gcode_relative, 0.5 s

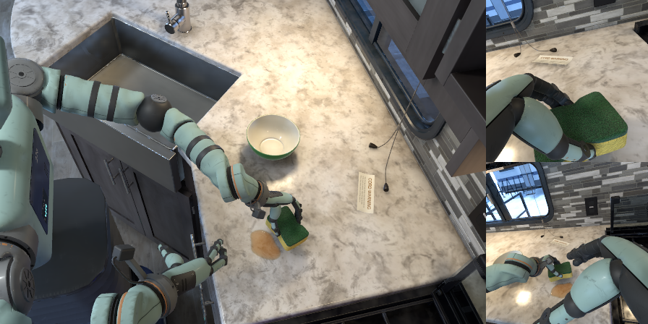R 373 -247 309, 6 81 -58, 99 -14 -9, 81, tips 13 -10 103, 18 89 104, 3 90 105. L 615 -117 53, 19 -47 -86, -92 -40 1, 48, tips 12 -5 105, 18 -64 106, 4 -66 105. Camera 370 -583 1010, 15 57 -81, 97 -22 2

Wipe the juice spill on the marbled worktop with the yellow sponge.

T1 G91 G1 X-0.2 Y0.3 Z0.1
T2 G91 G1 X2.0 Y-1.5 Z-1.2 A0.0 B-0.1 C0.4 S33.1
